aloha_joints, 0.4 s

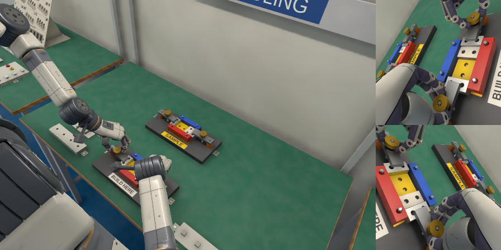R joints 9 37 -47 114 19 -57 21, 413 -105 76, -1 0 -100, 83 55 -1, 22, tips 14 29 124, 24 66 125, 6 66 125, -10 40 59, -21 39 54. L joints 77 36 -132 112 5 -37 88, 415 92 75, 0 0 -100, -74 67 0, 22, tips 16 -28 124, 24 -65 125, 6 -65 125, -10 -40 59, -21 -39 54. Torso joints 855. Base. Camera 74 -478 832, 58 42 -70, 62 -78 4
[1.343, 0.636, -2.299, 1.955, 0.081, -0.646, 1.534, 0.23, 0.016, -0.028, 0.124, 0.024, -0.065, 0.125, 0.006, -0.065, 0.125, -0.010, -0.040, 0.059, -0.021, -0.039, 0.054, 0.153, 0.643, -0.812, 1.991, 0.337, -0.991, 0.367, 0.23, 0.014, 0.029, 0.124, 0.024, 0.066, 0.125, 0.006, 0.066, 0.125, -0.010, 0.040, 0.059, -0.021, 0.039, 0.054, 0.855, 0.000, 0.000, 0.000]

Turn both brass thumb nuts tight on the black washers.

[1.564, 0.447, -2.556, 1.695, -0.008, 0.168, 1.153, 0.07, 0.017, -0.046, 0.119, 0.023, -0.058, 0.123, 0.006, -0.057, 0.122, -0.010, -0.042, 0.057, -0.021, -0.040, 0.052, -0.045, 0.229, -0.667, 1.967, -0.400, -1.453, 1.026, 0.07, 0.017, 0.044, 0.119, 0.022, 0.058, 0.123, 0.005, 0.058, 0.122, -0.010, 0.042, 0.056, -0.021, 0.040, 0.051, 0.856, 0.000, 0.000, 0.000]
